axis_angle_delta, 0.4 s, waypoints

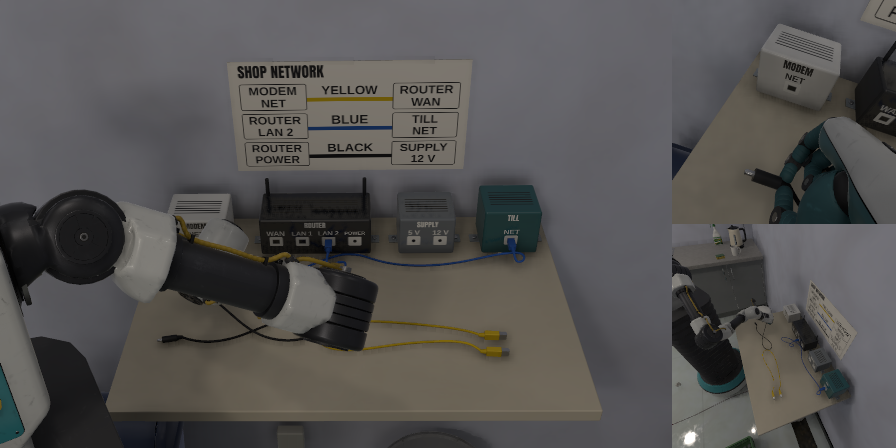R 361 -400 45, 17 34 -93, 82 -56 -6, 0, tips 16 37 106, 19 54 108, 7 45 63, -10 43 56, -22 42 51. Base. Camera -742 -99 994, 71 -39 -59, -49 -87 -2

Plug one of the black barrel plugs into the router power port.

position: -0.3 -7.3 1.3; rotation: -0.12 -0.05 -0.99 27.2; thumb: 0.2 1.2 -0.7; index: 0.2 -1.1 -0.7; middle: 0.0 0.0 0.0; ring: 0.0 -0.1 0.0; little: 0.1 0.0 0.0
base: 0.0 0.0 0.0
